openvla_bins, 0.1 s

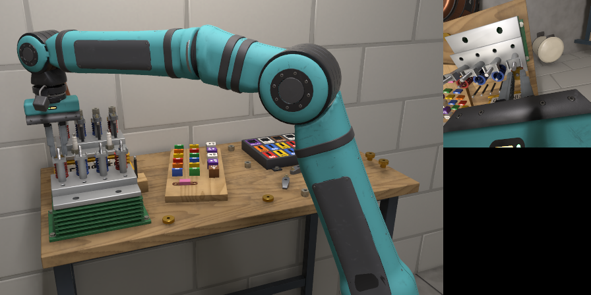R -372 7 1018, 1 94 35, -94 13 -33, 13. Base. Camera 531, 0 -94 -35

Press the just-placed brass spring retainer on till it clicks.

128 130 129 128 128 128 31 128 128 128
